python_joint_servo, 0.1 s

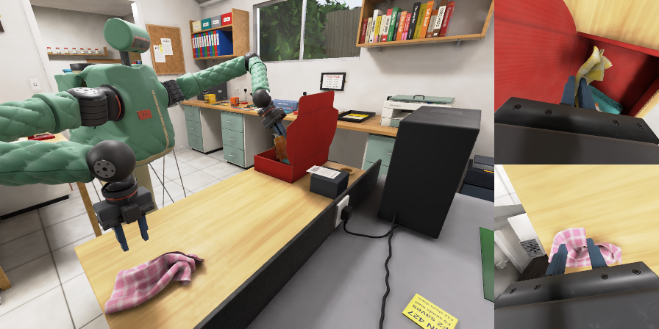R joints 75 88 -79 120 -93 86 54, 574 -545 89, 0 0 -100, 36 93 0, 38. L joints 118 47 -124 122 59 -47 -22, 771 150 178, 60 -23 -76, -71 28 -64, 9. Torso joints 576. Base. Camera 1003 -838 468, -36 85 -39, 92 38 -2
right.servo_j([1.303, 1.531, -1.385, 2.102, -1.625, 1.499, 0.944])
right.gripper.move(0.038)
left.servo_j([2.057, 0.829, -2.166, 2.132, 1.037, -0.816, -0.386])
left.gripper.move(0.009)
torso.move(0.576)
base.move(0.000, 0.000, 0.000)

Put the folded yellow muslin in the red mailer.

right.servo_j([1.292, 1.533, -1.391, 2.096, -1.634, 1.484, 0.937])
left.servo_j([2.018, 0.834, -2.171, 2.118, 0.989, -0.801, -0.374])
left.gripper.move(0.007)
